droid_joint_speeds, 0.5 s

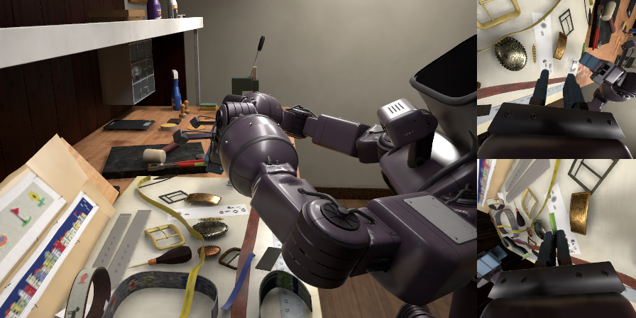R joints 109 72 -48 106 -85 66 68, 763 -123 146, 35 56 -75, -1 -79 -61, 7. L joints 127 71 -61 108 -80 62 76, 727 57 205, 34 -60 -72, -3 -78 63, 28. Torso joints 82. Camera 598 988 532, 8 -94 -32, -100 -8 -1

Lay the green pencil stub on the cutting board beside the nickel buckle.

[0.16, -0.06, -0.25, -0.32, -0.20, 0.50, -0.41, 1.00, 0.24, 0.09, -0.16, 0.09, 0.01, 0.62, -0.19, 0.70, 0.000]
